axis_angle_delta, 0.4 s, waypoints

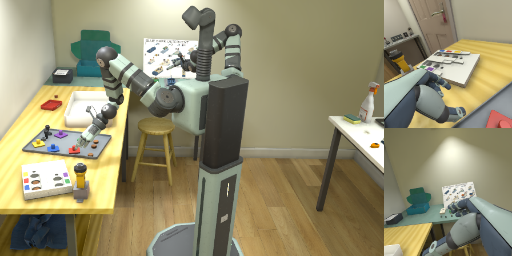R 522 -207 312, 80 42 -42, 53 -82 20, 81, tips 13 -10 103, 18 89 104, 3 90 105, -11 90 102. L 338 465 77, 43 33 -84, 60 -80 -1, 28, tips 13 -11 104, 13 -67 106, 6 -36 62, -8 -34 55. Base. Camera -1135 1197 911, 65 -63 -41, -67 -74 7

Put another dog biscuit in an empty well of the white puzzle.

right position: 0.0 -0.1 0.0; rotation: 0.50 -0.81 0.31 0.1
left position: 4.8 -12.1 -1.6; rotation: -0.02 0.01 -1.00 10.3; gripper: 2.8; thumb: 0.0 0.0 0.0; index: 0.0 0.0 0.0; middle: 0.0 0.0 0.0; ring: 0.0 0.0 0.0
base: 0.0 0.0 0.0
